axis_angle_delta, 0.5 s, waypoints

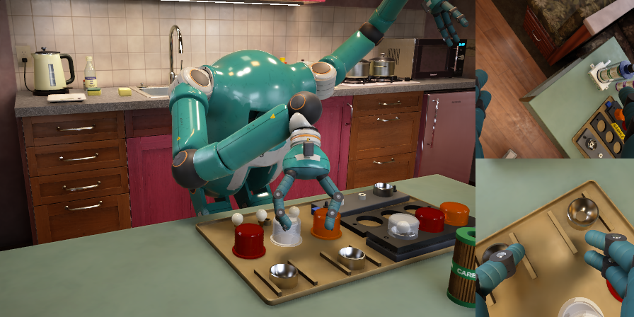R 659 -267 87, 51 -33 -79, -54 -84 0, 60, tips 0 -39 146, 12 38 147, -12 38 147. L 397 495 431, 60 19 -78, 65 -68 34, 126, tips 0 75 145, 12 -74 147, -12 -74 147. Base. Camera 1233 -755 418, -83 49 -27, 50 86 1

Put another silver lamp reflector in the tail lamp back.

right position: 3.0 -6.7 -1.7; rotation: 0.00 0.00 -1.00 20.9; gripper: 6.1; thumb: 0.0 0.0 0.0; index: 0.0 0.0 0.0; middle: 0.0 0.1 0.0
left position: 0.0 0.0 0.0
base: 0.0 0.0 0.0
